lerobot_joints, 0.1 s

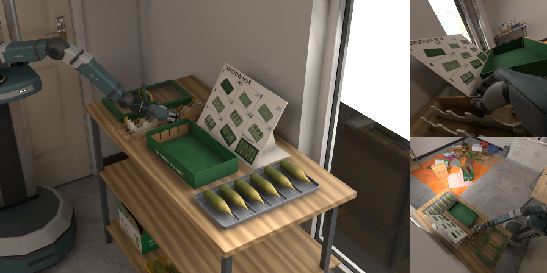R joints -47 71 64 -26 75, 603 629 909, 6 91 -42, 100 -7 -1, 0, tips 16 41 124, 22 55 125, 4 55 125. Torso joints 655. Base. Camera 2496 -522 2199, -70 48 -54, 57 82 0
{"j1.pos": -46.7, "j2.pos": 71.4, "j3.pos": 64.1, "j4.pos": -25.7, "j5.pos": 74.9, "grip.pos": 0, "thumb_x.pos": 15.8, "thumb_y.pos": 41.4, "thumb_z.pos": 123.7, "index_x.pos": 21.6, "index_y.pos": 55.0, "index_z.pos": 124.8, "middle_x.pos": 3.8, "middle_y.pos": 54.6, "middle_z.pos": 124.9, "t1.pos": 655.1, "forward.pos": 0.0, "left.pos": 0.0, "turn_left.pos": 0.0}

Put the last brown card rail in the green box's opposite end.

{"j1.pos": -46.6, "j2.pos": 71.4, "j3.pos": 64.1, "j4.pos": -25.7, "j5.pos": 75.0, "grip.pos": 0, "thumb_x.pos": 16.9, "thumb_y.pos": 54.3, "thumb_z.pos": 118.8, "index_x.pos": 20.6, "index_y.pos": 48.3, "index_z.pos": 121.9, "middle_x.pos": 4.8, "middle_y.pos": 47.8, "middle_z.pos": 121.3, "t1.pos": 655.1, "forward.pos": 0.0, "left.pos": 0.0, "turn_left.pos": 0.0}
